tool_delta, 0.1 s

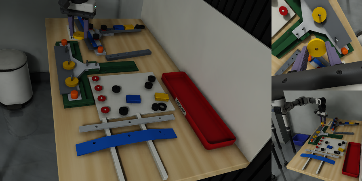R -148 410 784, 1 100 -1, -99 2 12, 40. Base. Camera 536, 9 64 77, 99 -15 0

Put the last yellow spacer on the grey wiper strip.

R479545491499500500495 B500500500
